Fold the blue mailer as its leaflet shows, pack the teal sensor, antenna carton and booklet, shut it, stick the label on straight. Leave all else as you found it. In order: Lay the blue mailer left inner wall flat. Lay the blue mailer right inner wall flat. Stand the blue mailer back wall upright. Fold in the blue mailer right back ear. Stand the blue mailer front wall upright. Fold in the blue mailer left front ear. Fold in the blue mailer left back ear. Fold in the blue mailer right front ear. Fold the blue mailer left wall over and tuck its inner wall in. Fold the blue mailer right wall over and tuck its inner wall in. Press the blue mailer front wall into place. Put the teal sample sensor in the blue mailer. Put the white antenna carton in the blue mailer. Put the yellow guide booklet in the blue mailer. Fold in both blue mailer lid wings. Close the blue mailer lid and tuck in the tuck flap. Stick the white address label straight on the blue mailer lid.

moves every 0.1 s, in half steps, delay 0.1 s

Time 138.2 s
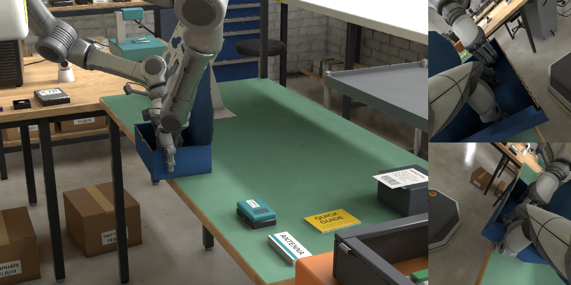C520 R468668657505599487469514594021t515531633i524568634m507568633r489568630e493549586 L463671695501600499466502594081t511497633i525400636m507399635r489400632e381603752

Ri501503501m500504502r500504501
Rr500502501
Rm500501500
hold
Lm500494501
hold
Lm500495501
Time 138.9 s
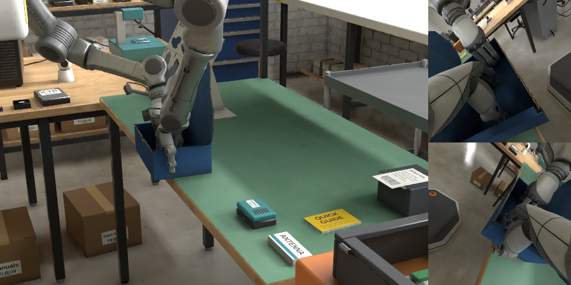C520 R468668656505599487469514594032t515526634i525574635m507575635r489575631e493549586 L463671695501600499466501594082t511498634i525400636m506399635r489400632e381603752

hold
hold
R499500498
R499500496 Lm500496501
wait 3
R496482500510500503500i500501500m500501500r500501500
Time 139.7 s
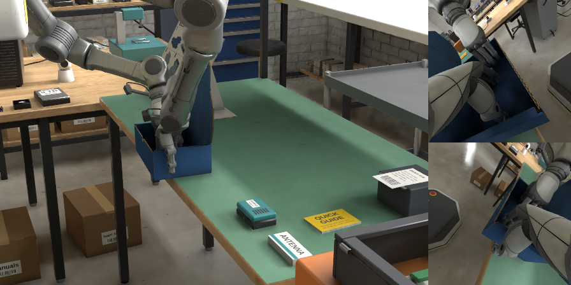C520 R468668656505599487469514594032t515526634i525574635m507575635r489575631e493549585 L463671695501600499466501594082t511498634i525400636m506399635r489400632e381603752

R494464500517502506500t500499500 Lm500497501
R497450497519502506500 Lt500501499
R499442498517502504500
R504430500510502503500
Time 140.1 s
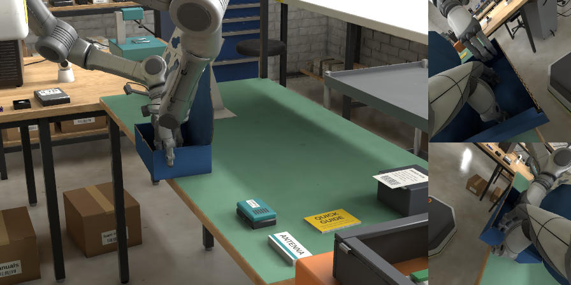C520 R468659656501600498470502595034t514526634i525575635m507576635r489576631e492549573 L463671695501600499466501594083t511499633i525400636m506399635r489400632e381603752

R509426501
R523446493 Lt500499500m500497501
R537476486501500502500
R543494478
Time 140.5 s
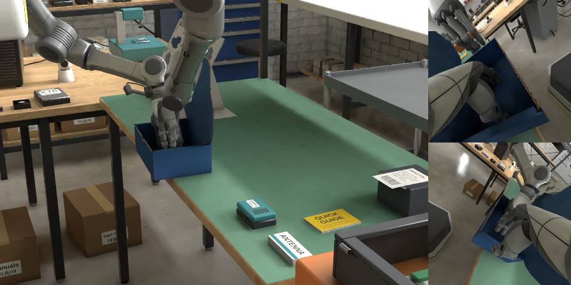C520 R472648655500600500470500595034t514525634i525575635m507576635r489576631e493539570 L463671695501600499466502594082t511498633i525400636m506399635r489400632e381603752

R538502477 Lm500499501
R522512485 Lt500499501
R507520495
R498522501
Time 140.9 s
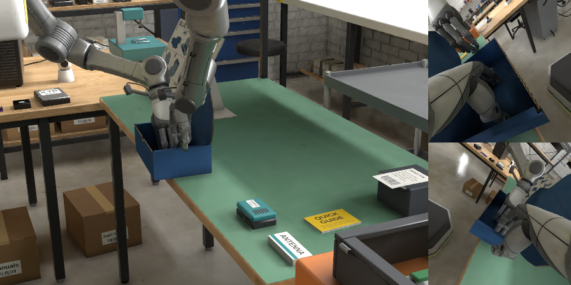C520 R477650652500600500470500595034t514525634i525575635m507576635r489576631e493538567 L463671695501600499466501594083t511499633i525400636m506400635r489400632e381603752

R500518500
R500516500
R499518498 L496506501
R501520497i500502501 L496490501m501499501
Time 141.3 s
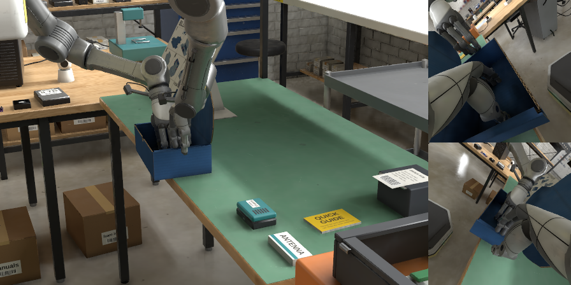C520 R477652653499600501470499595032t514525634i525573634m506574634r489576631e492542567 L463671695501600499466501594082t511498634i525400636m506399635r489400632e381603752

Ri500504501m500502501 L498472501t500499500
R502520495i500505502m500503502 L501448502m501501500
Rm500504502 L500432504i500501500m500500499r500501500
Ri500506502 L500416511t501497500i500504500m499504499r500504500
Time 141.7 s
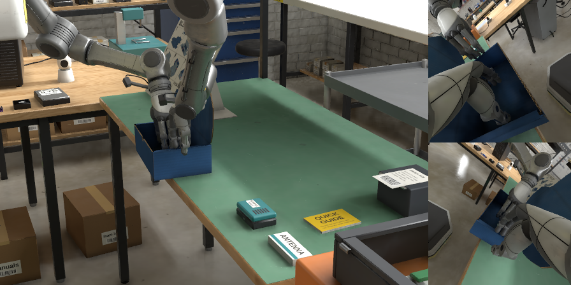C520 R477652653499600502470498595031t514525634i525573634m506573634r489576631e492542567 L462664696500600500466500594081t511497634i525400636m507399636r489400632e381601754

Ri500507502m500505502 L499408515t501496500m499504500e506472532
Ri500507502 L499424513i500504500m500505500r500504500
Ri500507503m500505503 L498454507t500497500i500503500m500505500r500503500
Ri500507503 L500480504t500492500i500504500m500502500
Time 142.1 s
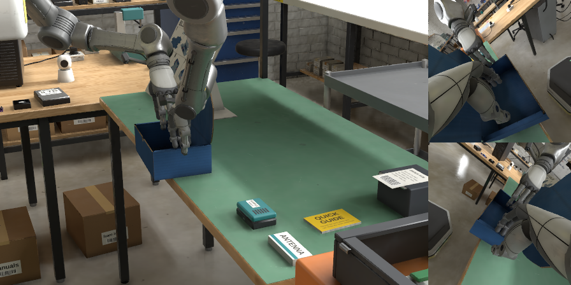C520 R477652653499600502470498595032t514525634i525574635m506574634r489576631e492542567 L462647698500600500466500594072t511493634i525405636m507404635r489405632e382595761

Ri500508503m500505503 Lt500500499i500501500m500501500r500501500
Rm500506502 Lt500496500i500503500m500502500
L500500500500502500500t500503500i500499500m500501500
Ri500509501
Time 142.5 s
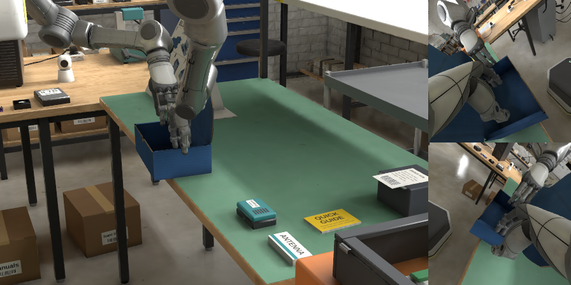C520 R477652653499600502470498595033t514525634i525574636m506575635r489576631e492542567 L462647698500600500467500594066t512490634i525408636m506406635r489406632e382595762

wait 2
Ri500509502
L502500499
Ri499510502
L502500499
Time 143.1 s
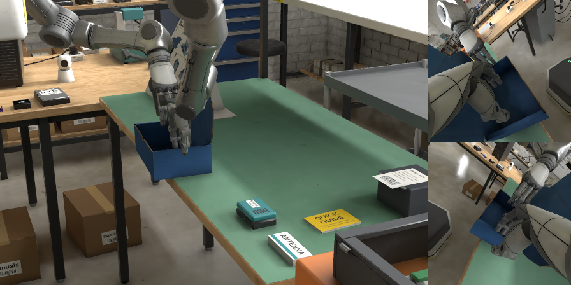C520 R477652653499600502470498595033t514525634i525574635m506576635r489576631e492542567 L462647698500600500467500594069t512492634i525406636m506406635r489406632e382595762

hold
hold
R501494497 L483498564500502500500t501497500i500503500m500504500r500503500
R499470498496502495500i500511501 L468496619500504500500t501493500i500506500m500507500r500506500
R484464502496508491500i500502500m500501501 L460494611500500496500t502490500i500510500m500510500r500510500
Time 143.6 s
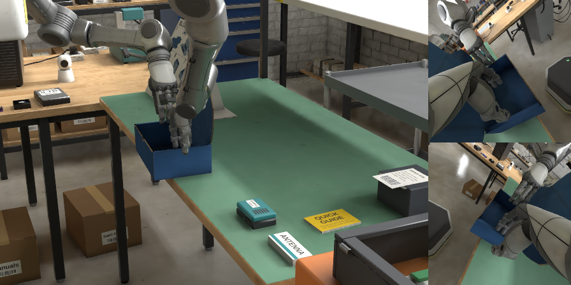C520 R478651652499600501470498595039t514525634i524582637m506580637r489576631e492541567 L461647706500600500468500595066t512490634i525408636m506408635r489407632e380594763

R461474498499514485500i501494499m500497499 L453498556505492492500t502489500i500511500m500511500r500511500
R417494488501522480500i500492499m500496498e483542466 L426502496509482484500t502490500i500511500m500511500r500511500
R380506483505528473500e473584467 L400506454513474478500t501492500i500505500m500505500r500505500
R363512487506532470500i500497499e465616487 L386510434512470474500t500498500i500505500m500504500r500505500e367522486
